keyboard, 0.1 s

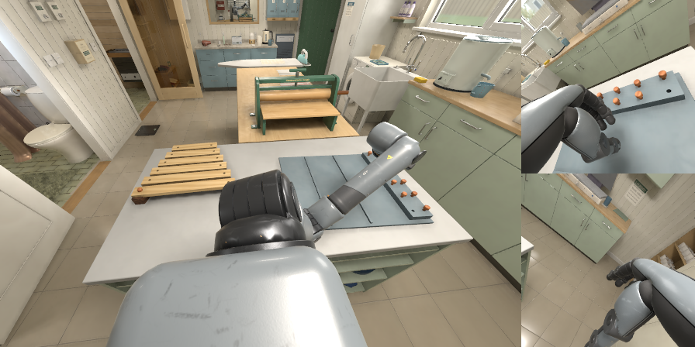R 540 248 -85, 0 100 0, 99 0 12, 96, tips 17 -13 122, 29 106 123, 6 107 125, -18 107 121. L 456 468 458, 2 100 -1, -87 1 -50, 22, tips 16 -27 124, 25 -66 124, 6 -66 124, -13 -40 67. Base. Head 83 45. Camera 588, 0 70 71, 100 0 0

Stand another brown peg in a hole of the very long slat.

L> d22 s12 e3
